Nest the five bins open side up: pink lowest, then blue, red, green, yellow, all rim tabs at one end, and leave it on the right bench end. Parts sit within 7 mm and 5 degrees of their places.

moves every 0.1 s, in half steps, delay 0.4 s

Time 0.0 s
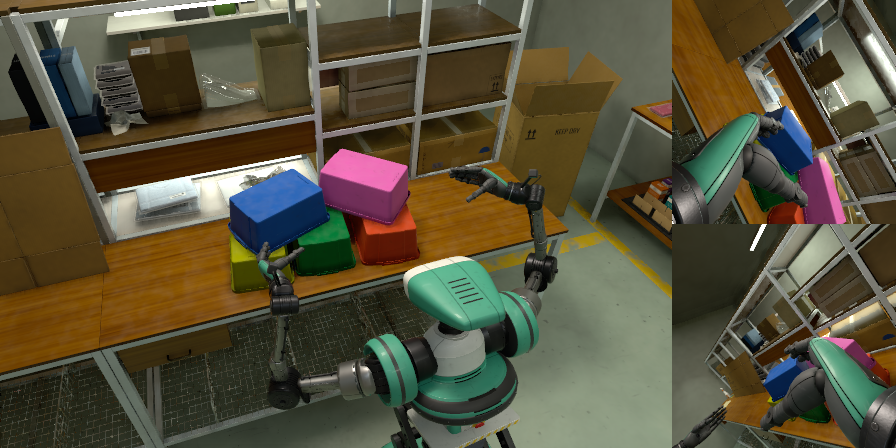C541 R590731556404509475473476593096t515488623i521606624m504606625r487607622l472604602e668815547 L455749508538503592591480463096t515512623i521394624m504394625r487393622l472396602e454828444

hold
Lt507496501i500497499m500499500
Lt537474501i501491496m500491499r500496499
Lt558443487i503475486m500478495r499487495l497496497
Lt551418467i505469479m500461482r497472485l494491493
Lt511411453i505470475m500464479r496469480l490484486
Lt486437463i503485485m501480487r496478484l491484485
Li501496495m501493493r498491492l494492492
Lt488490495i500501501m500500499l497497497
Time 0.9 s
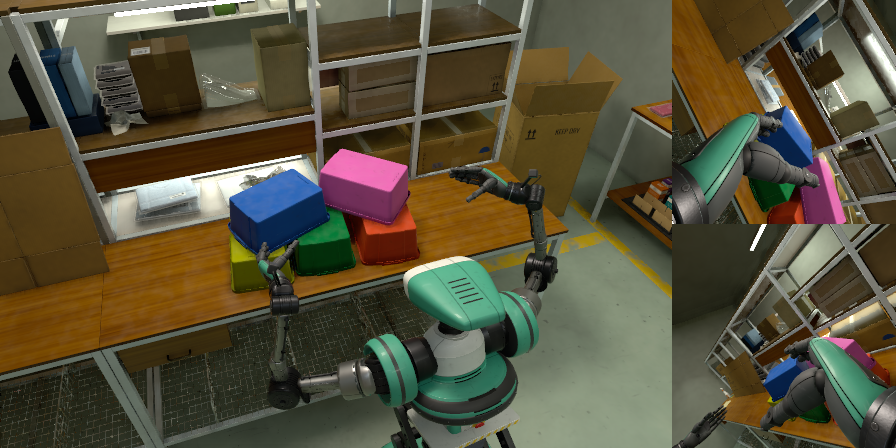C541 R590731556404509475473476593096t515488623i521606624m504606625r487607622l472604602e668815547 L455749508538503592591480463090t551489624i522385620m504384624r487388620l471395602e454828444

Li499518510m500511507r500505504l499500500
Lt501502502i497541510m500535515r502523513l501508504
Lt503504503i497552501m500552509r503547512l504528509
Lt504504503i498539492m500550498r503551503l506543503
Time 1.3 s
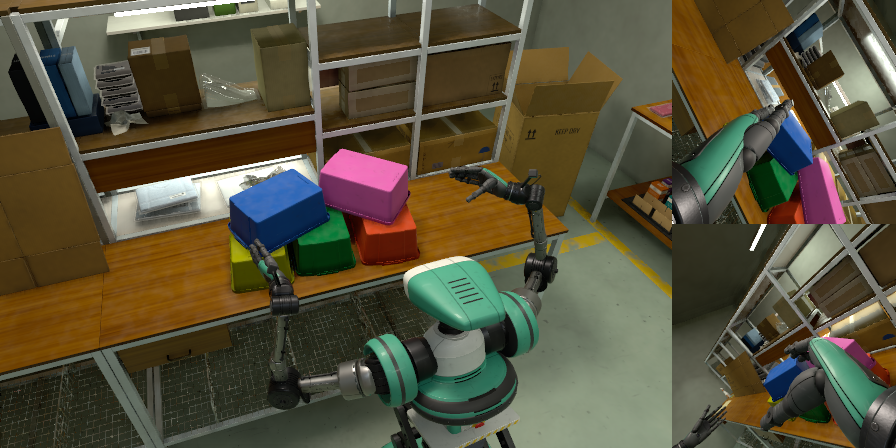C541 R590731556404510475473476593096t515488623i521606624m504606625r487607622l472604602e668815547 L455749508538502592591480463031t564401577i526360602m505350606r483358601l462381590e454828444

Lt504503501m500530494r502538494l505536496
hold
Lt502502500m500505498r500506497l501506497
Lr500503497l501504497
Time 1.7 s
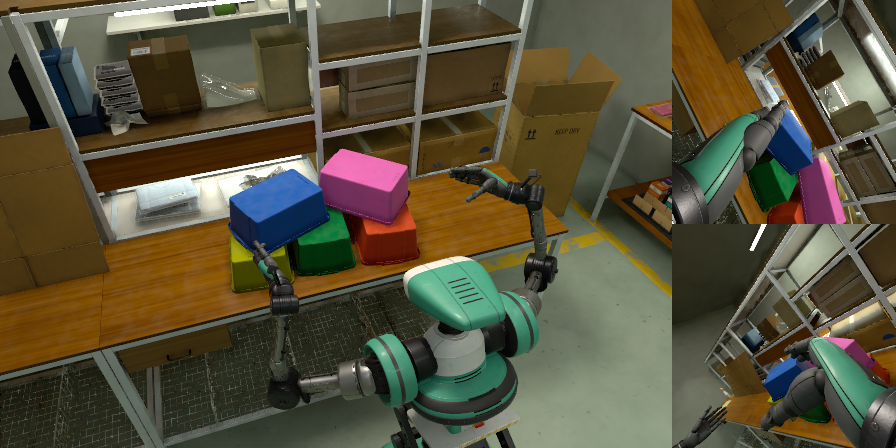C541 R590731556404510475473476593096t515488623i521606624m504606625r487607622l472604602e668815547 L455749508538502592591480463003t560400578i524391614m504373617r484372611l462387595e454828444

Rt507504501i500503499m500501500
Rt537526501i501509496m500509499r500504499 Ll500502498
Rt558557487i503525486m500522495r499513495l497504497
Rt551582467i505531479m500539482r497528485l494509493
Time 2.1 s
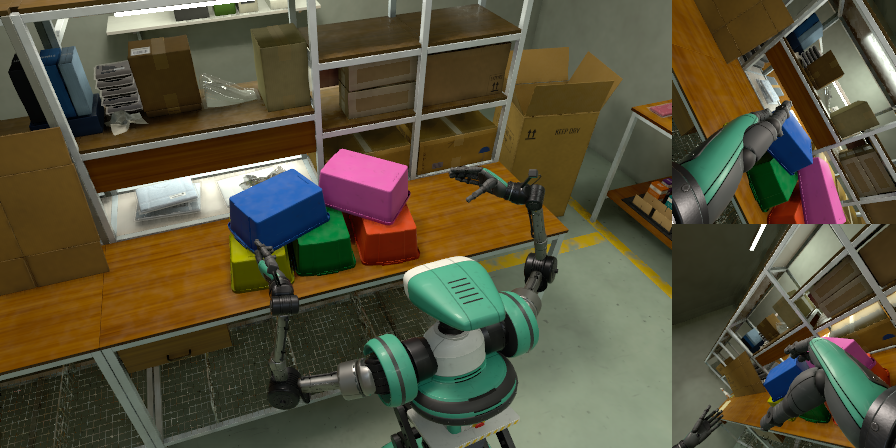C541 R590731556404510475473476593096t515488623i521606624m504606625r487607622l472604602e668815547 L455749508538502592591480463000t564404579i523419605m505414613r487420608l468429593e454828444

Rt511589453i505530475m500536479r495531480l490516486
Rt486563463i503515485l491516485
Ri501504495m501507493r498509492l494508492
Rt488510495i500500499m501500500l497503496
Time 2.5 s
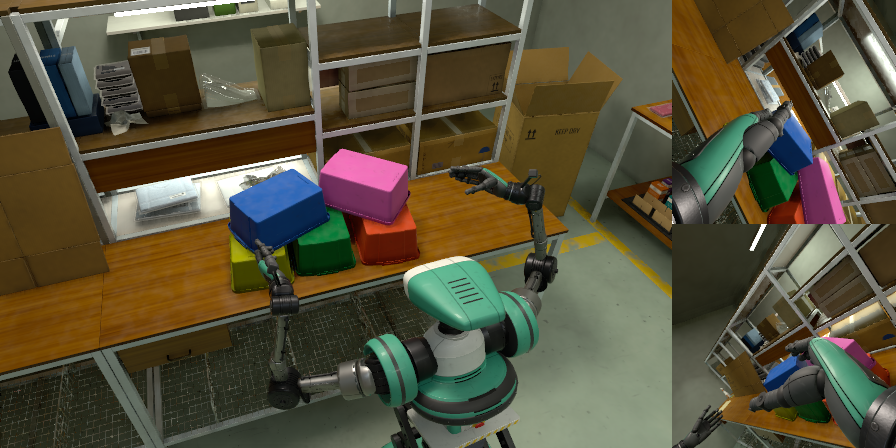C541 R590731556404510475473476593090t551511624i522615620m504616624r487611620l471605602e668815547 L455749508538502592591480463000t565405579i523419605m505416611r487422605l469432591e454828444

Rt496502499i499482510m500488509r501495504l499500500
Rt501498501i498459510m500464516r502477513l501492504
Rt503496503i497448502m500445509r503454512l504473508
Rt505495503i498461492m500450497r503449503l506458502
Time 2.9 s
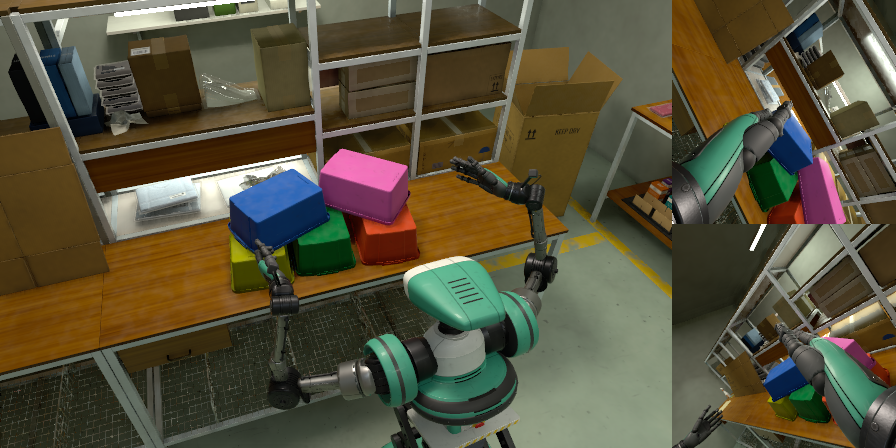C541 R590731556404509475473476593032t563599577i526640602m504651604r483642601l462619590e668815547 L455749508538502592591480463000t565405580i523419605m505416611r487422605l469432591e454828444

Rt504497501m500469492r502463494l505464496
Ri500494496
Rt501499500r500494497
Rr500496497l501496497
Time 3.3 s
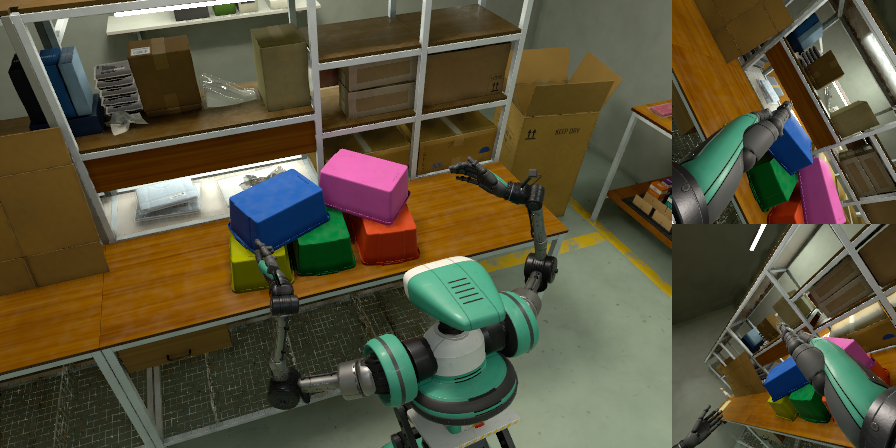C541 R590731556404510475473476593003t560600577i525609614m504627618r484627611l462613595e668815547 L455749508538502592591480463000t565405580i523419605m505416611r487422605l469432591e454828444

R501492496e507492495 L500492498
R503478492502500500500t500500501e516476484 L503478494502500500500e503480492
R505458491e522456475 L503458490e506464487
R505444491e520442473 L503444490e508448485
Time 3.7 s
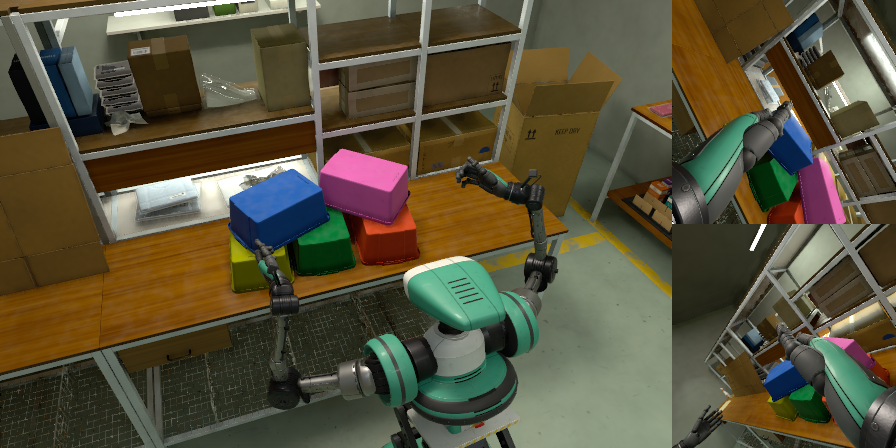C541 R590731556404510475473476593000t564596579i523581605m504585612r487581608l468571594e668815547 L455749508538502592591480463000t565405580i523419605m505416611r487422605l469432591e454828444

R503440494e518436474 L503438494e507440483
R500448500e513444478 L500450500e508448487
R497456504e511452479 L500458502e509456491
R497460506e511454479 L499460504e511460494
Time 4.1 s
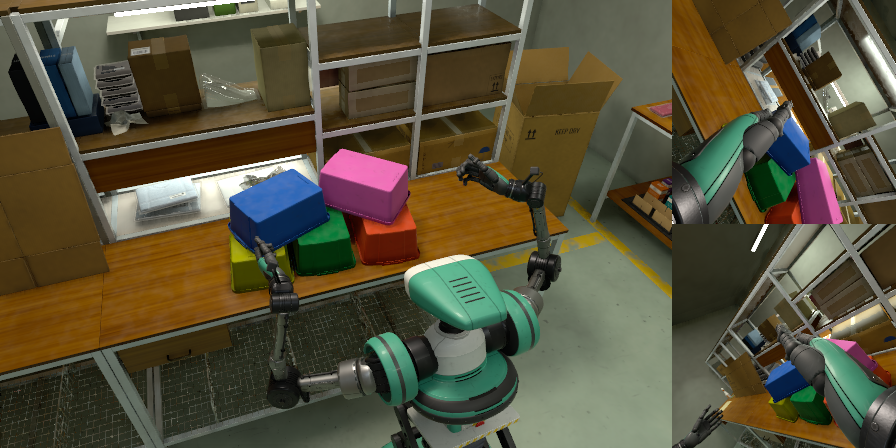C541 R590728555404510475473476593000t564596580i523581605m504585612r487578605l469568591e670810544 L455747508538502592591480463000t565405580i523419605m505416611r487422605l469432591e454824443

R499456504e511452479 L499456504e509456493
R499460504e511454479 L497460504e509458493
R499468506e513460480 L497470504e511466496
R497482508498500500500e515472480 L497484506498500500500e512480498
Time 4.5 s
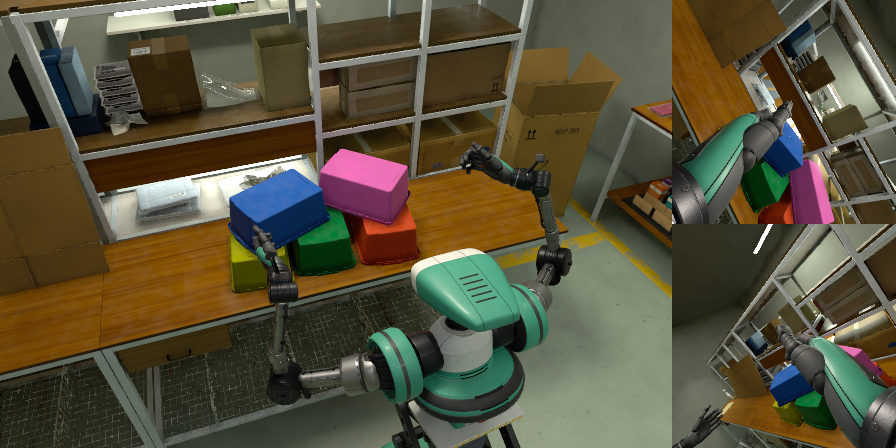C541 R591716554404510475473475593000t564596580i523581605m504585612r487578605l469568591e673798540 L456735506538502592591480463000t565405580i523419605m505416611r487422605l469432591e456813440

R497496508 L499496506
hold
hold
hold
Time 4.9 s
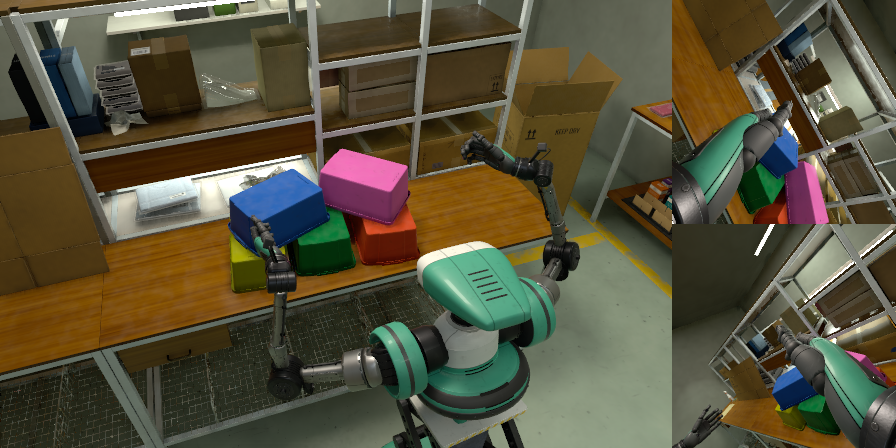C541 R590707555404510475473475593000t564596580i523581605m504585612r487578605l469568591e675788536 L455726507538502592591480463000t565405580i523419605m505416611r487422605l469432591e458805439

hold
R497498506498500498500 L511492522502494525500
R492498515495500495500 L525488548505488551500
R486500524491500495500 L544490571506488572500
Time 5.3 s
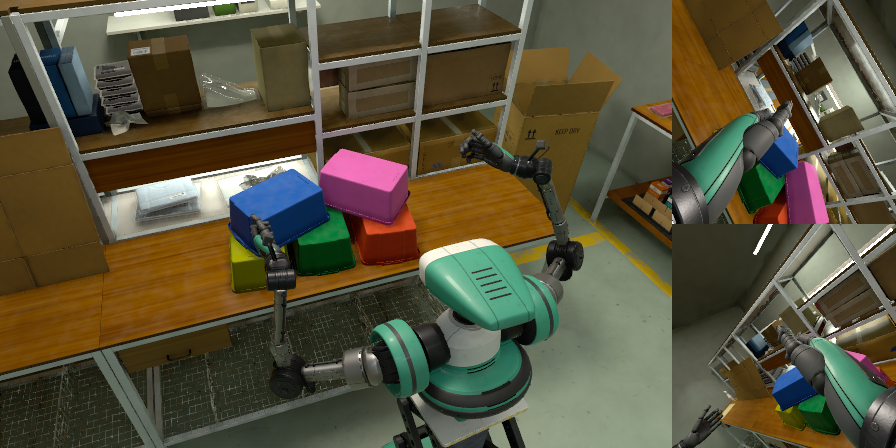C541 R590707556404510475473476593000t564596580i523581605m504585612r487578605l469568591e676787534 L455726508539503592590480463000t565405580i523419605m505416611r487422605l469432591e459804439

R484502528491500495500 L555494577506490580500
R482502528491500493500 L568502575505492586500
R482502528491500493500 L575508570507496588500
R481504530491500493500 L583518565507502590500
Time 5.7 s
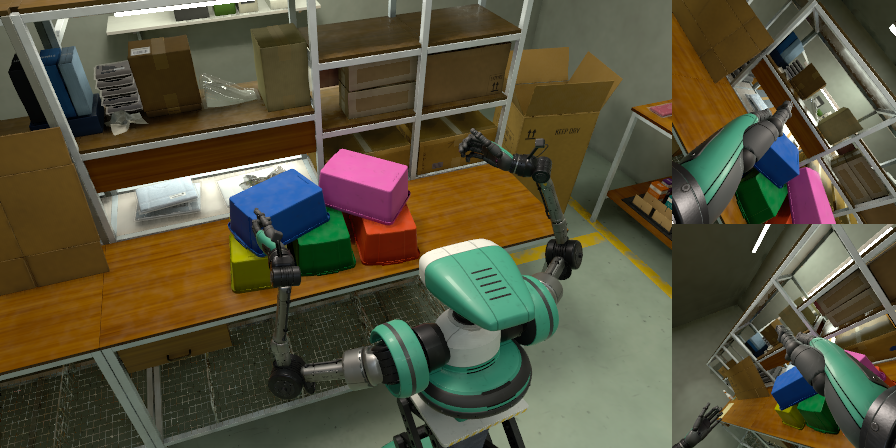C541 R589707557404511474473478594000t564596580i523581605m504585612r487578605l469568591e675786535 L457725512534507594594495466000t565405579i523419605m505416611r487422605l469432591e458803438

R483508532491500493500 L586526559509504590500
R481510534491500491500 L587532553511508589500e502506488
R479512535489500490500 L586536547511510587500e500500484
R476514537487500490500 L577538540513512587500
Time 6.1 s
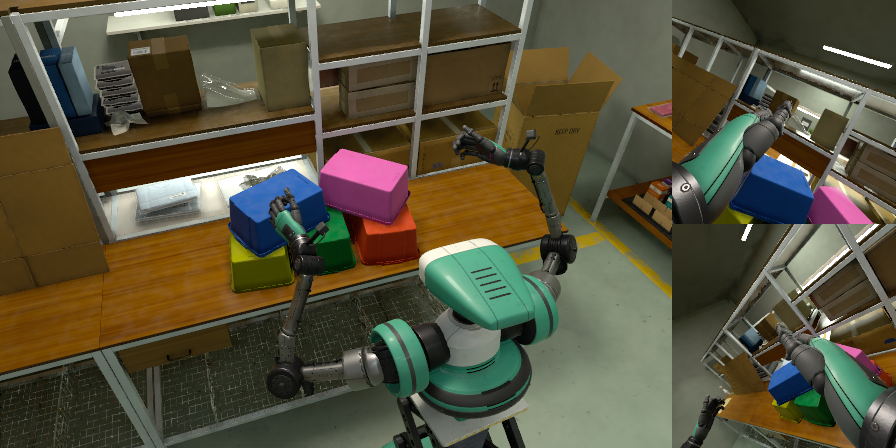C541 R586707562405513473471485595000t564596580i523581605m504585612r487578605l469568591e671783538 L467725526522520596586543471000t565405580i523419605m504416611r487422605l469432591e458802437

R478518539487500490500 L565536536515512587500
R475524543487502490500 L550530532520512586500
R473528545487502490500 L534522529522512584500
R475528543487500490500 L521512525522510580500
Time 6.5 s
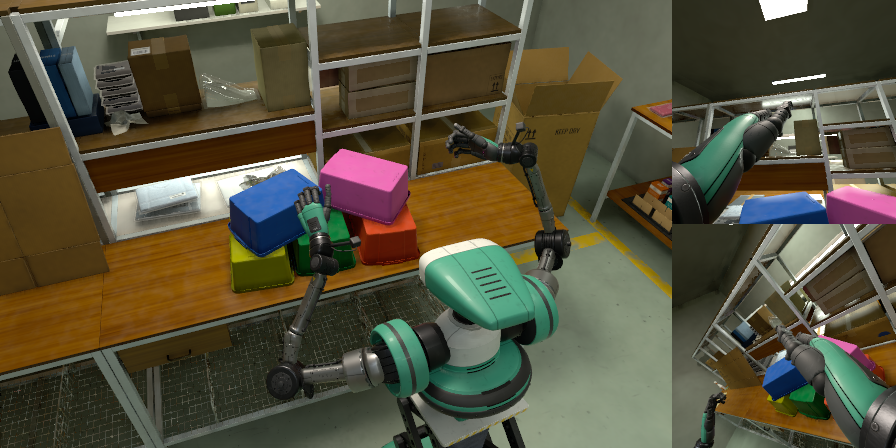C541 R581710570406518472470494595000t564596580i523581605m504585612r487578605l469568591e666781541 L485731539510525596536589473000t565405580i523419605m504416611r487422605l469432591e458803435

R478528541487500490500 L513504522523508574500
R478528537487500490500 L511498520522508570500
R479530533489500490500 L511500520520508568500e495442507
R481528532491500493500 L515500518520508570500
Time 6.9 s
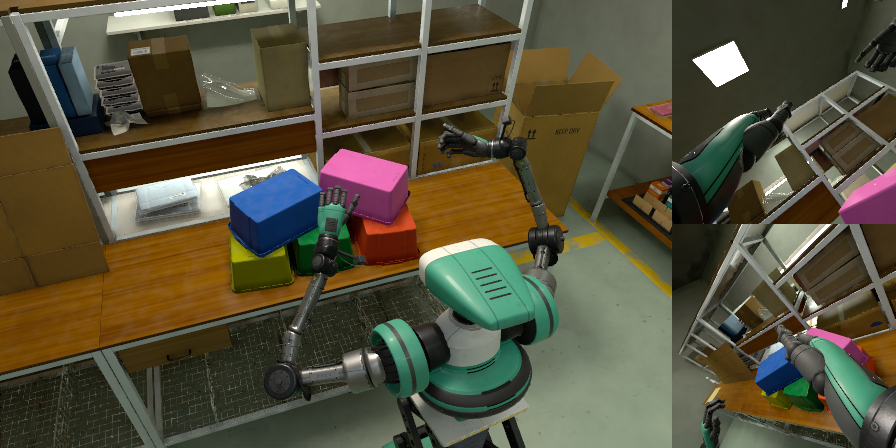C541 R576715579407522470471505595000t564596580i523581605m504585612r487578605l469568591e661779543 L496737546504518598476596484000t565405580i523419605m504416611r487422605l469432591e457798431

R481530532491500493500 L527510522519510576500
R481532534489500492500 L537512526520510582500
R483534532491500493500 L547520527520512584500
R483532530491502493500 L551526526520514584500
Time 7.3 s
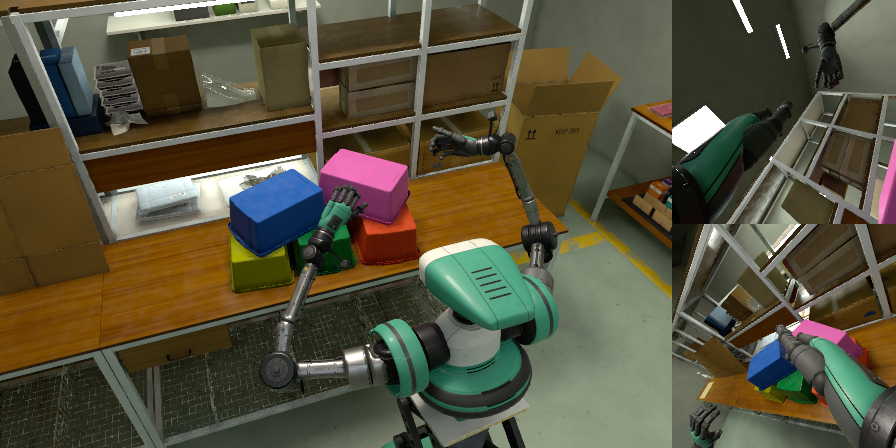C541 R572721586409525467471516594000t564596580i523581605m504585612r487578605l469568591e656777545 L499736551503504600432573499000t565405580i523419605m504416611r487422605l469432591e455785430

R484530526491502493500 L551532526518514586500
R484530524493500493500 L551536526516514585500
R486530524493500495500 L547538523514516585500
R489528523493500495500 L545540521514516585500
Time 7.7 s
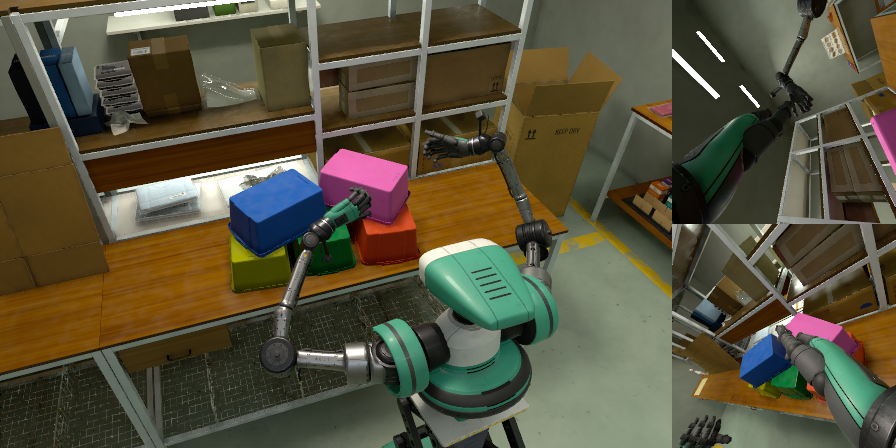C541 R568728593411528465471524593000t564596580i523581605m504585612r487578605l469568591e653777547 L506739556511493599404525512000t565405580i523419605m504416611r487422605l469432591e455778438

R489528523493500495500 L541540520512516585500
R489526521495500495500 L536538519512516585500
R487528520495500495500 L528534518509516586500e528446543
R487528518495500495500 L524530518509514586500e532444541
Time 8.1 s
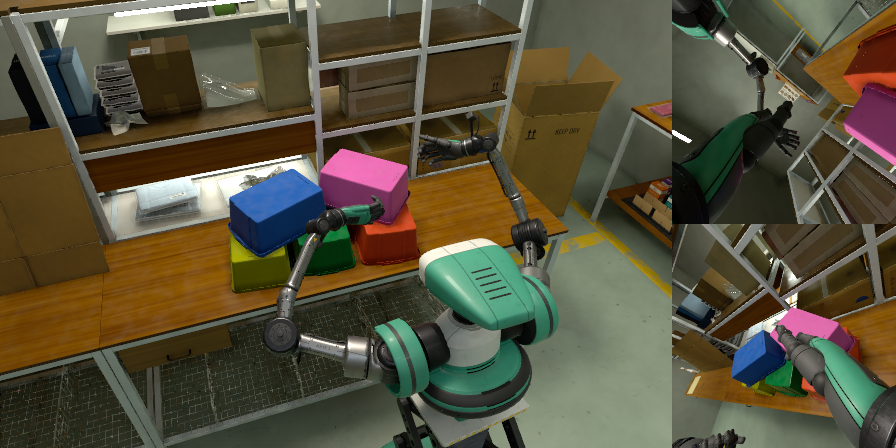C541 R565734598412530464473530591000t564596580i523581605m504585612r487578605l469568591e649777548 L517746561526492596409464522000t565405580i523419605m504416611r487422605l469432591e457772449

R489528519495500495500 L518522515507514586500e537440538
R489528519495500495500 L514516514507512586500
R489526519495500495500 L508504511505510586500
R489530519493500493500 L505498507503508587500
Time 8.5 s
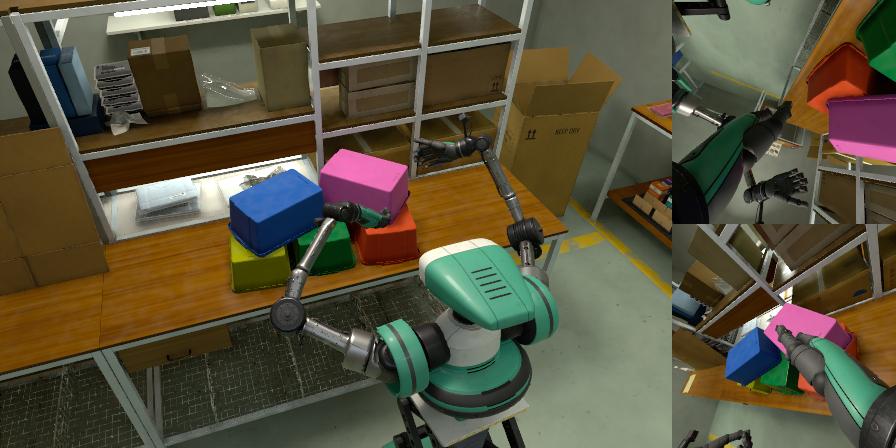C541 R563739602413531462473535590000t564596580i523581605m504585612r487578605l469568591e646777548 L524754565537502593443422525000t565405580i523419605m504416611r487422605l469432591e462763459

R489530519493500495500 L504484503503506587500
R489528519495502495500 L504476501503504585500
R491526517497502495500 L505468497503500577500e563436513
R492522515497500495500 L505466493500496565500
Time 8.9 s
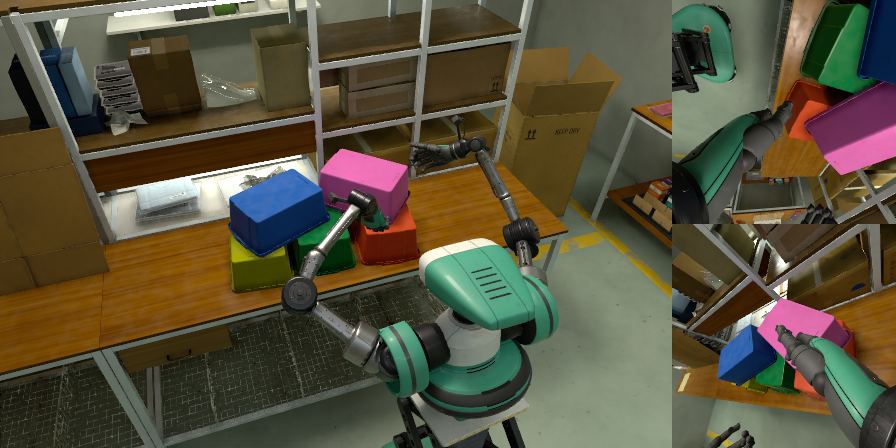C541 R560745606414532461474539588000t564596580i523581605m504585612r487578605l469568591e643777549 L528759568539521590502402522000t565405580i523419605m504416611r487422605l469432591e470751466

R495514507 L503476492500496538500
R498504502
R498500500
hold
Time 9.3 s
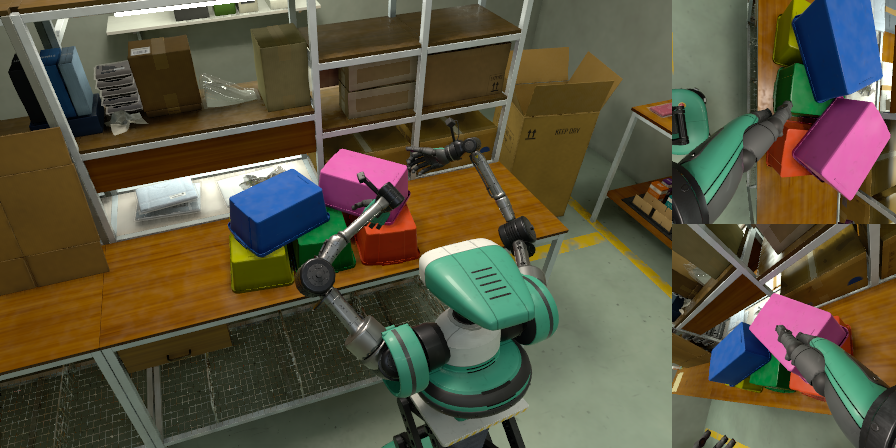C541 R558752610415534459477544586000t564596580i523581605m504585612r487578605l469568591e640777549 L527756569522540589563425518000t565405580i523419605m504416611r487422605l469432591e481739471

L502500500500500500500
B503498501
B509494503
B515490505
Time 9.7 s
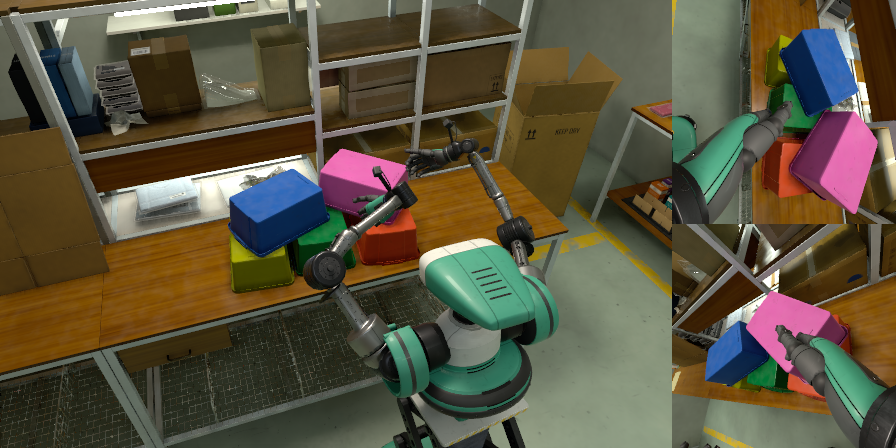C541 R557754611416535459477546586000t564596580i523581605m504585612r487578605l469568591e639777550 L527753568513543589575437519000t565405580i523419605m504416611r487422605l469432591e486735471

B520486507
B526482509
B531479510
B534478511
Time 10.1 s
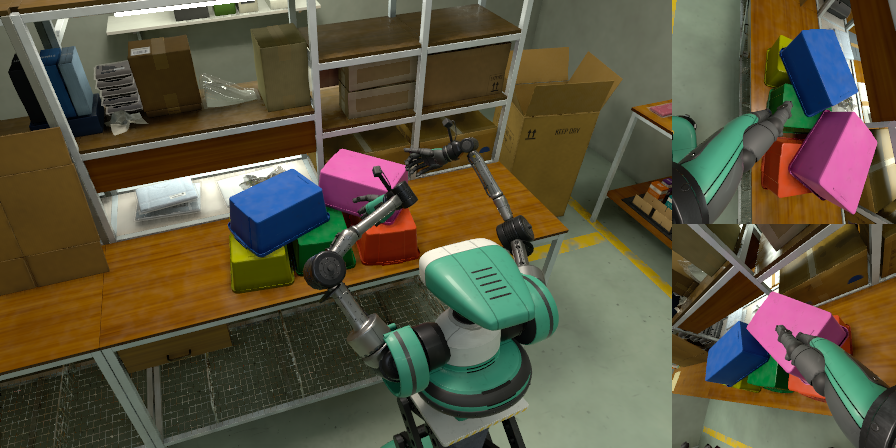C541 R557754612416535459476545586000t564596580i523581605m504585612r487578605l469568591e639777551 L527753569513543590575437520000t565405580i523419605m504416611r487422605l469432591e486734473

B536476512
B538474514
L500500500 B539473514
B539474513
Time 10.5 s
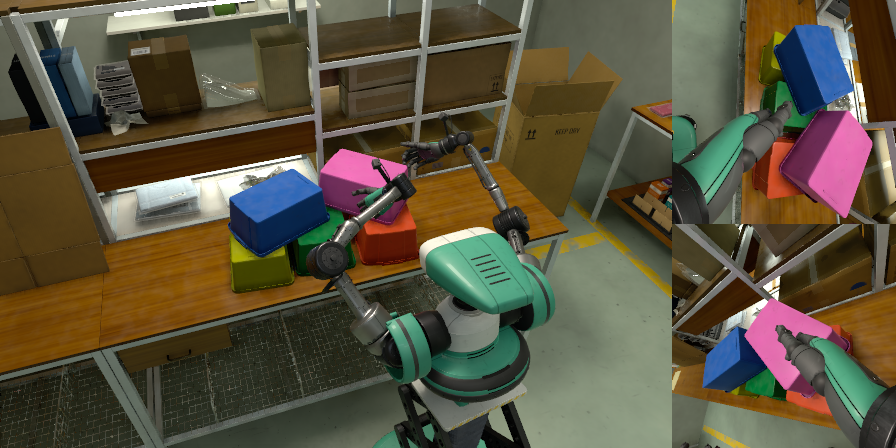C541 R556754624417535457475545585000t564596580i523581605m504585612r487578605l469568591e639777565 L527753580511543590574437521000t565405580i523419605m504416611r487422605l469432591e488735482

B538475512
B536476512
B532478511
B528481510
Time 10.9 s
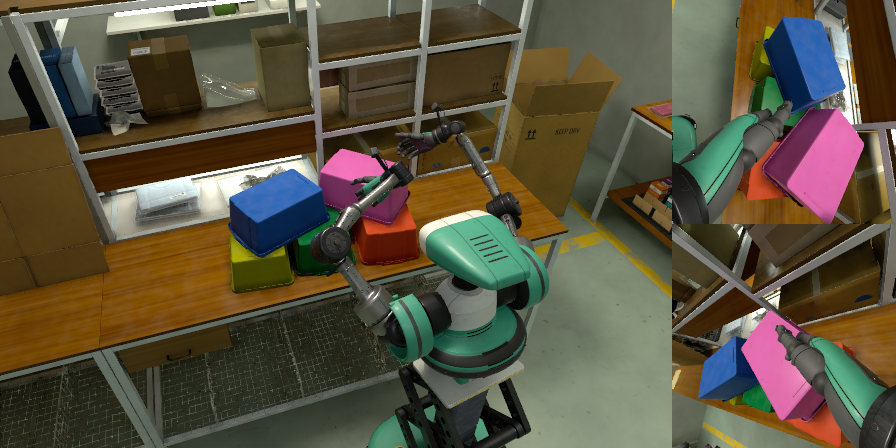C541 R552754641419535453471546584000t564596580i523581605m504585612r487578605l469568591e638777584 L525753596507543590573437524000t565405580i523419605m504416611r487422605l469432591e490735497

B523485508
B518488506
B512492504
hold
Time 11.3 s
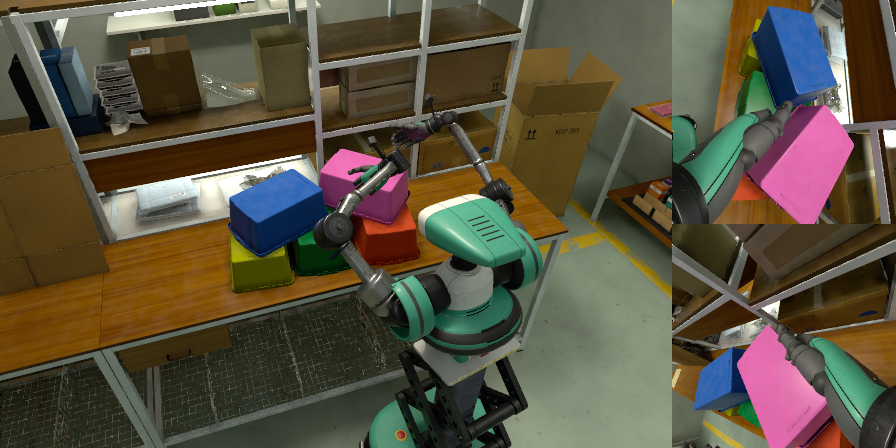C541 R549754657420535451468546583000t564596580i523581605m504585612r487578605l469568591e636777603 L523753611504543590573437527000t565405580i523419605m504416611r487422605l469432591e492735511

hold
hold
hold
hold
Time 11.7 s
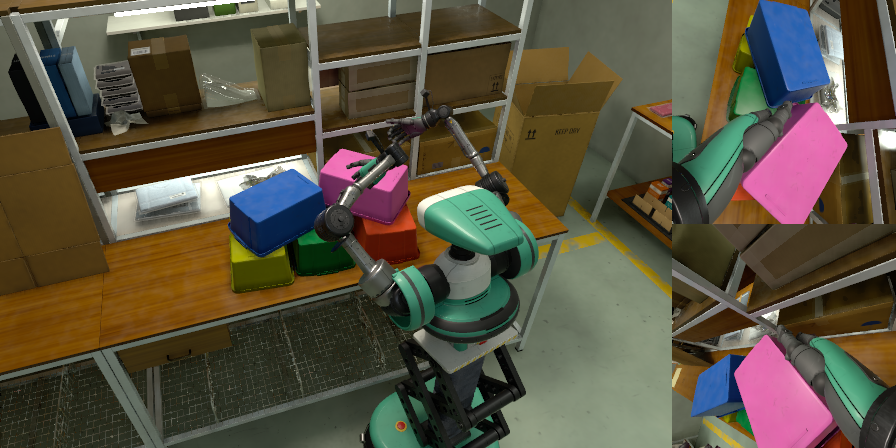C541 R547755666421535449467546583000t564596580i523581605m504585612r487578605l469568591e635777613 L522753620503543590572437528000t565405580i523419605m504416611r487422605l469432591e492735518

hold
hold
hold
hold
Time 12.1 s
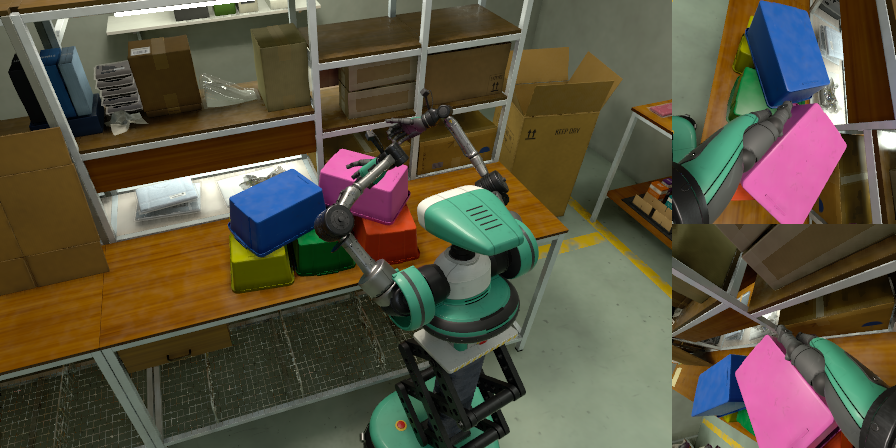C541 R547754665421535449467545583000t564596580i523581605m504585612r487578605l469568591e635777614 L522753619503543590572437528000t565405580i523419605m504416611r487422605l469432591e492734518

hold
hold
R500522500 L500522500
R500548500498498498500 L500548500502502500500
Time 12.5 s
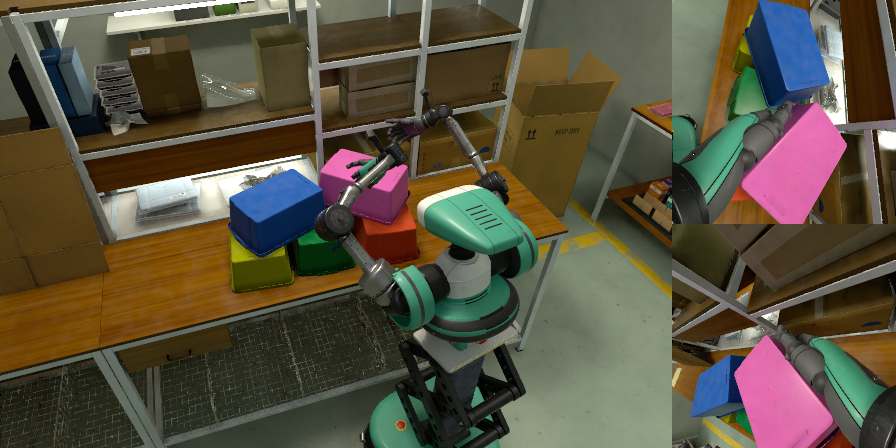C541 R547754666421535449467546583000t564596580i523581605m504585612r487578605l469568591e635777614 L522753619503543590572437528000t565405580i523419605m504416611r487422605l469432591e492735518

R500570502497498495500 L498570500
R499578504495498495500 L498580498502502498500
R498586502495496495500 L500586498502502498500
R500586502 L500586498502502498500
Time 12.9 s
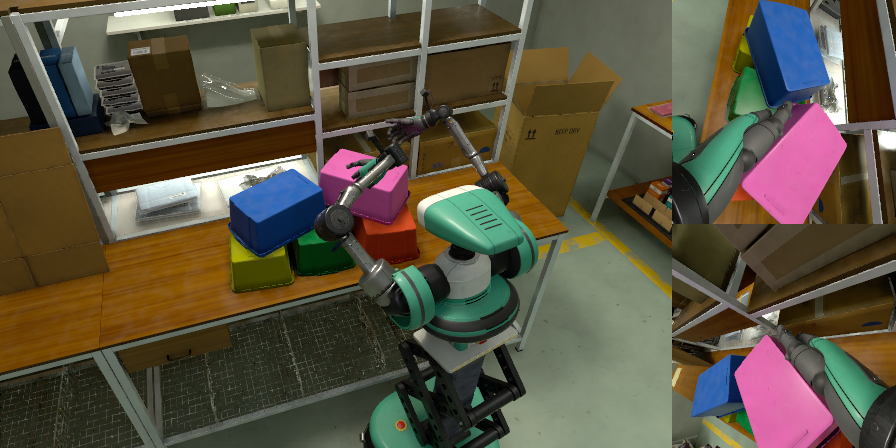C541 R547754666421535449467546583000t564596580i523581605m504585612r487578605l469568591e635778614 L522753619503543590572437528000t565405580i523419605m504416611r487422605l469432591e492735518

R500584502496498497500 L500586498502502498500e485522504
R500582502495498495500 L498584498
R500574502495498495500 L498574498502502500500
R500562502496498497500 L500560498
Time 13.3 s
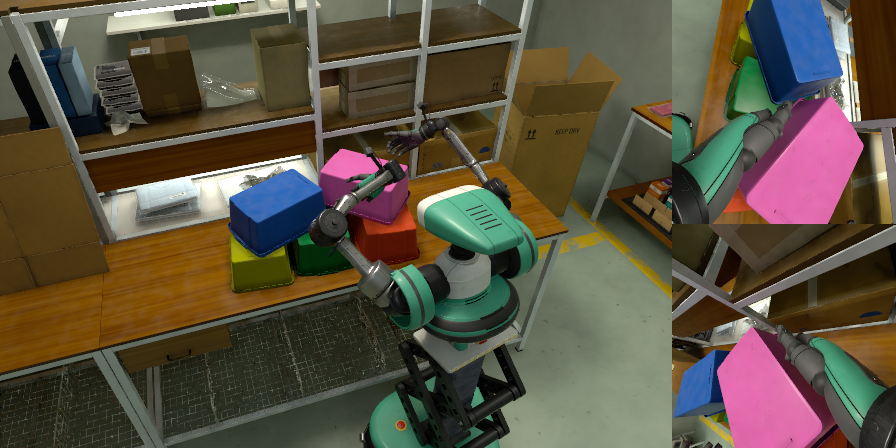C541 R547771666423536447467549581000t564596580i523581605m504585612r487578605l469568591e638786614 L522770619504541591572436526000t565405580i523419605m504416611r487422605l469432591e487740519

R500536500 L500534498
hold
L500500500
R500498498500500498500
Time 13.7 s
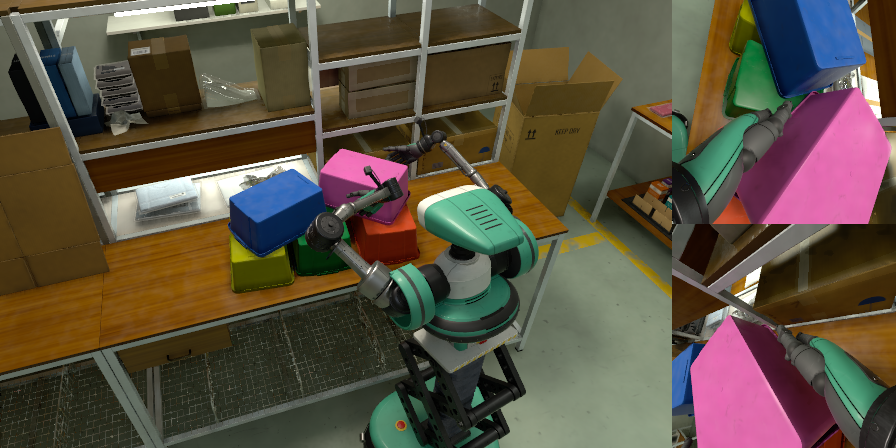C541 R546788666425536444467552578000t564596580i523581605m504585612r487578605l469568591e640793613 L522787619506540591572435524000t565405580i523419605m504416611r487422605l469432591e484745520

R500500500
hold
R500500498 L502498502
R494498485498498502500 L508500513
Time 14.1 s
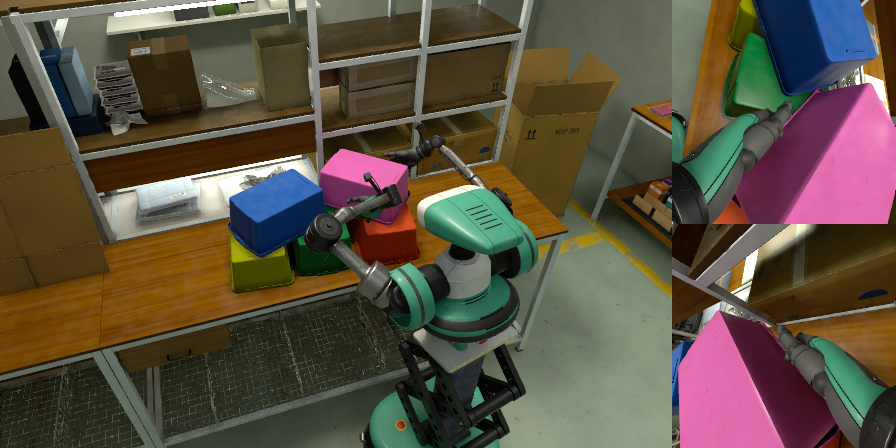C541 R546792666425535444466553578000t564596580i523581605m504585612r487578605l469568591e641795612 L522792619506540592572435524000t565405580i523419605m504416611r487422605l469432591e484747521

R490498470498494502500 L516500527
R489494464495492503500 L522496530
R499484467495494503500 L525484524502502498500
R516460474497494506500 L531458507505504497500
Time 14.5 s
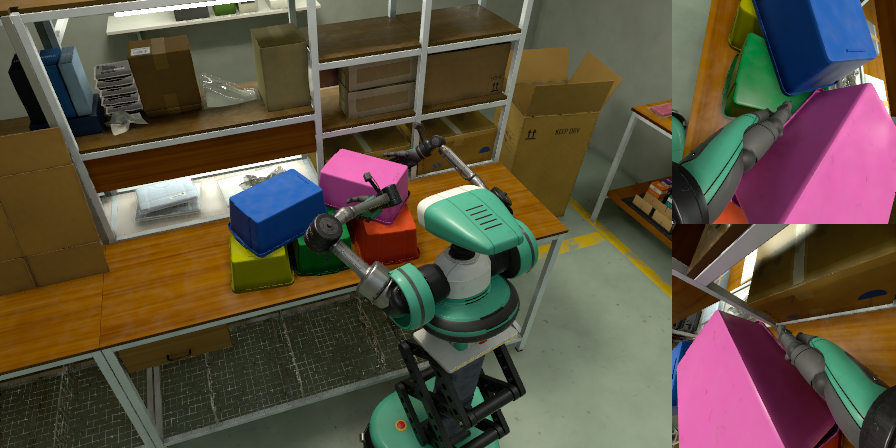C541 R546793666426536444467553578000t564596580i523581605m504585612r487578605l469568591e641795612 L522792619506540591572435524000t565405580i523419605m504416611r487422605l469432591e484747521

R530432472497492508500m501496500 L541430494507506497500
R541412470496490512500r500499501 L552410488509506497500m501505501r500502501e520464491
R547406469496488514500m501493500 L557404484511508496500m501506501e522462489
R549404469498488514500m501492501r500499502 L559400484511508496500m501507501r500503501e524464489
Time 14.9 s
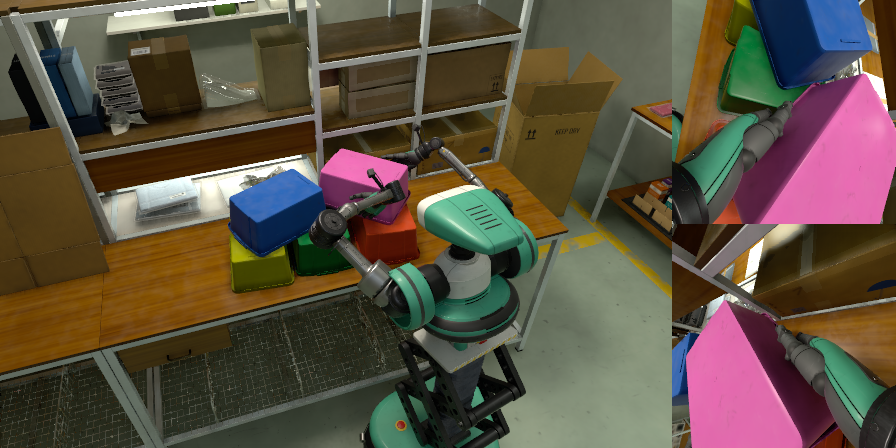C541 R545792661427534440464555575000t564596580i523581605m504587611r487578605l469568591e642796612 L525791624506540591572435524000t565405580i523419605m504414611r487421605l469432591e487747526

R547404469498488514500m500492501 L557400486511506496500m500508500e527466492
R545404468500490514500m500491501r500500502 L556400488511504496500m500508500r500503502
R545402468502490516500 L559400486m500508500
R543400466504490517500m500490501r500501502 L561400487509500497500m500508501
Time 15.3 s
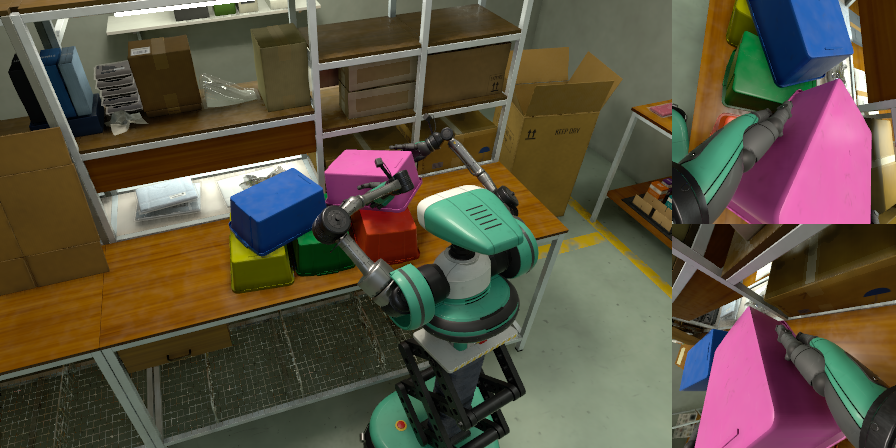C541 R553779658428530438458553574000t564596580i523581605m505589610r487579604l469568591e647793612 L533778621509538592572433520000t565405580i523419605m505412611r487420605l469432591e490740524

R543404466504490517500r500501502 L561400487509500495500r501502502
R545408466502490512500m501491501 L563406487507498491500
R545418466501490508500m501491501r500501502 L565416487504496484500m500507500
R543442466498490500500 L564444489500494476500r500501503
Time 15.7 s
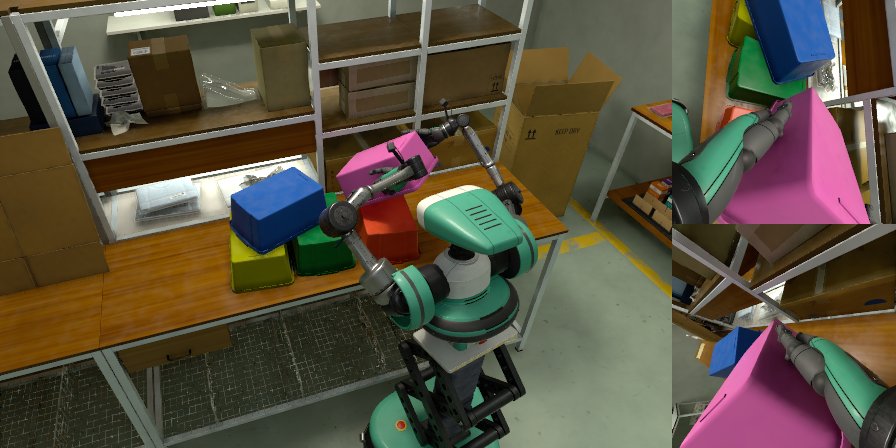C541 R565757654428524435450547572000t564596580i523581605m505587610r487578605l469568591e651787612 L544756616513534593571431515000t565405580i523419605m505415611r486421605l469432591e496733522

R537468467493490491500 L560470493495494467500r500500503
R533486469492490487500 L553490496493492463500
R529490470492488485500m500493502 L547496497493492463500m500506501r500499503
R529492470494488485500 L547498497493492463500
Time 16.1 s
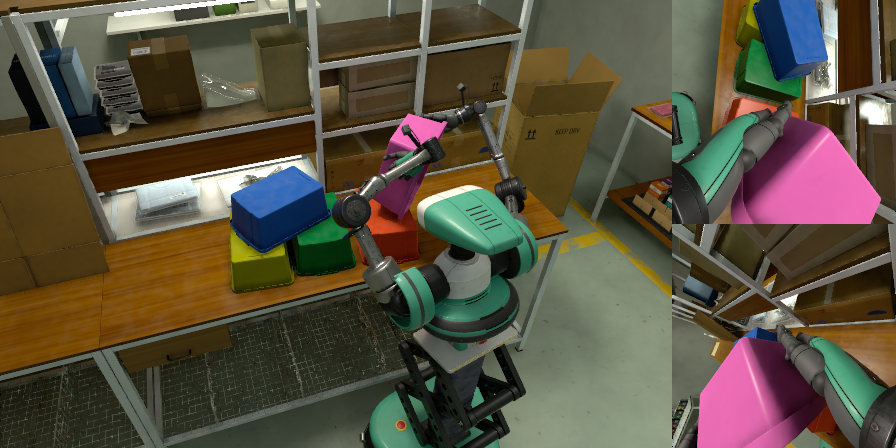C541 R575742651429522433445542572000t564596580i523581605m505585610r487578606l469568591e653780612 L554739612512532594568429516000t565405580i523419605m505415611r487423605l469432591e506727522

R527492468494490485500 L547498497495490465500
R523492469494492487500r500498500e509480495 L543500498496492469500m500504502
R518492472496492489500m500494503e509480495 L534500503500492474500m500503502
Re507488497 L519500507m500503503
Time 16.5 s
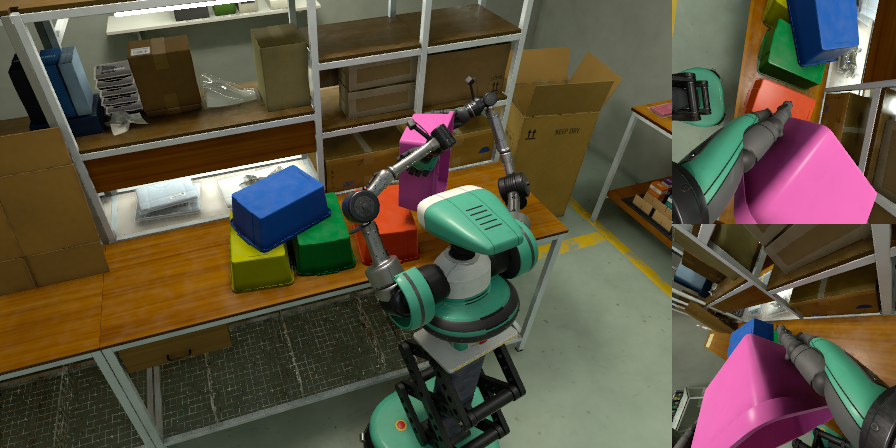C541 R586736647434526430446548569000t564596580i523581605m505584610r487580607l469568591e654775611 L566734608515537592548416526000t565405580i523419605m505418610r487422606l469432591e512726526

R497498481496494499500m500494504r500497500 Lm499502503
L502500514505498497500
Lr500503501
R490494482r500497499 Lm500502503
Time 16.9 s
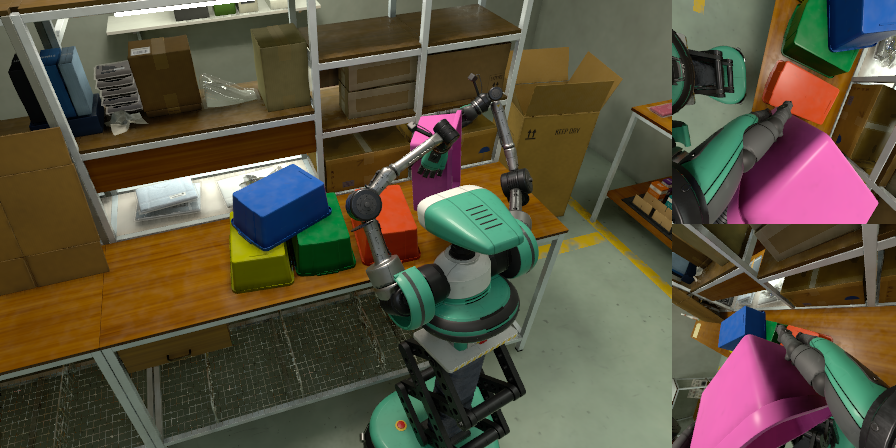C541 R592736645439531427449555566000t564596580i523581605m505584610r487580607l469568591e655770610 L574734605518540590531411533000t565405580i523419605m505418610r487420606l469432591e514726528

Rm501493503 Lr500504500
Lm500502504
Lm500501504
Lr500504500
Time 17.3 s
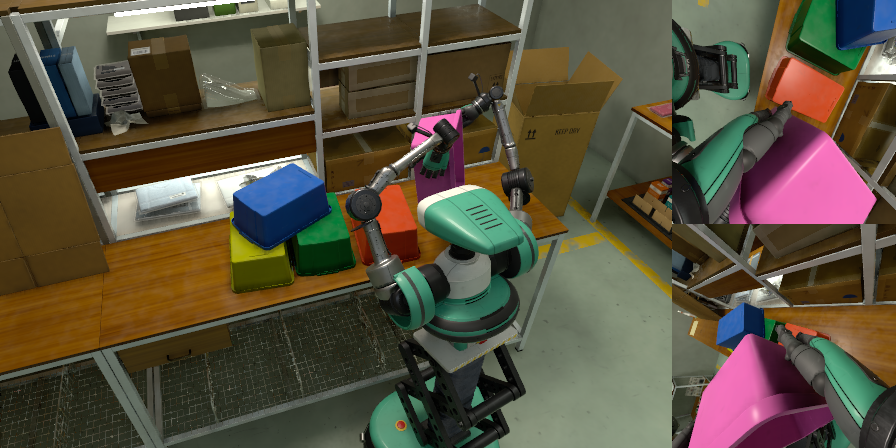C541 R593736644440532427449556566000t564596580i523581605m504585611r487579607l469568591e656770610 L575734604519540590527410534000t565405580i523419605m504417610r487420607l469432591e514726528

Lr500505500
Lm501501504
Lr501505499
Rm500491502
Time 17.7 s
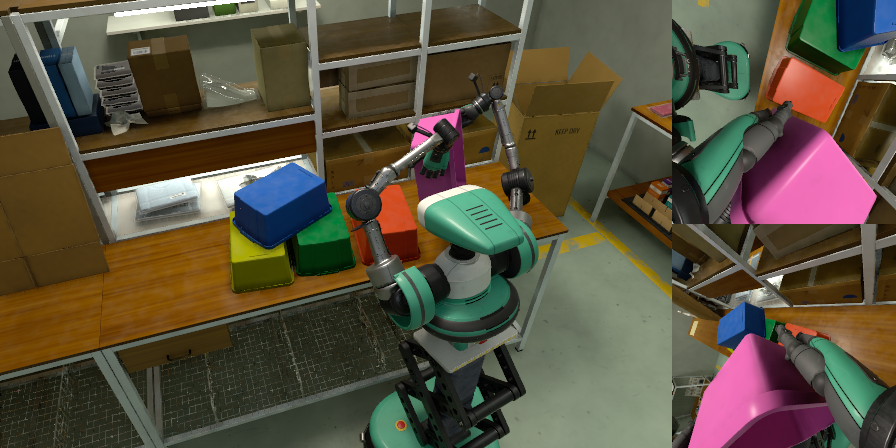C541 R593736644440532427449556566000t564596580i523581605m505585611r487578606l469568591e656770610 L575734604519540590527410534000t565405580i523419605m504417610r487420606l469432591e514726528

hold
Rr501498500 Lm500501505r500505500
hold
Rm501490501
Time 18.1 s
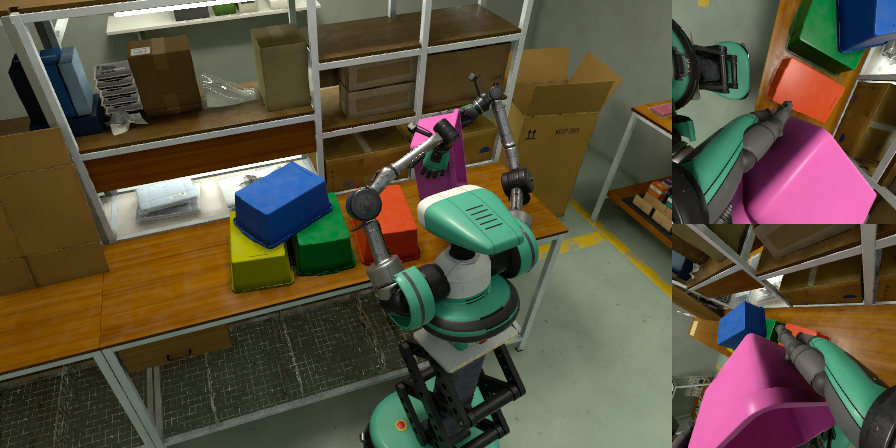C541 R593736644440532427450556566000t564596580i523581605m505586611r487578605l469568591e656770610 L575734604519540590527410534000t565405580i523419605m505416610r487421606l469432591e514726528

Ri500495496m500491499r500496498l500495496 Li500506496m500505501r500505498l500505496
R491494478498496502500i500494496m500491495r500494496 L503500519504498499500i500506495m500508496r500507495
R489496476500500500500t499500500 L505502523500496498500t499499500i500506496m500508495
R487496476502502500500t498501499i500496498r500496498l501497498 L505502523498496500500t497498500i500504498l501503498
